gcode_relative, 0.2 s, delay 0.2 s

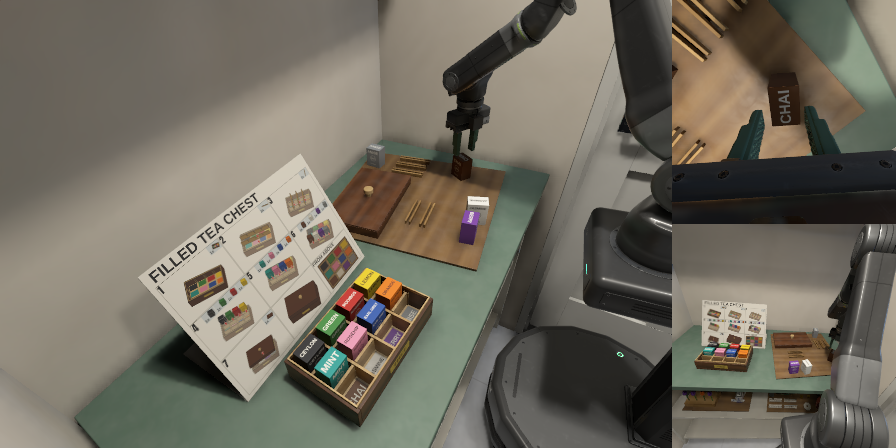R 504 -253 104, 0 0 -100, -66 -75 0, 42. Base. Camera 348 755 667, 41 -65 -64, -89 -45 -11

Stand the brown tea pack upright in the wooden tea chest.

G91 G1 X0.1 Y0.0 Z-12.1 A0.0 B0.0 C0.0 S50.6
